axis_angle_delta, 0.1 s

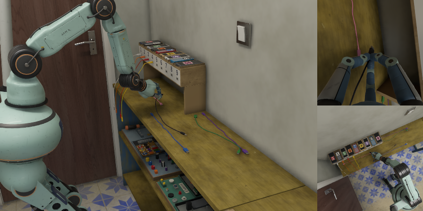R 588 100 827, 74 39 -55, 65 -63 42, 0, tips 0 -7 147, 6 3 146, -8 6 147. Base. Camera -126 -1476 1460, 38 85 -37, 90 -43 -5

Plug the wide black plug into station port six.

position: -1.1 0.2 1.6; rotation: 0.00 0.00 -1.00 1.0; thumb: 0.0 0.7 -0.3; index: -0.7 -0.4 -0.4; middle: 0.8 -0.5 -0.4
base: 0.0 0.0 0.0
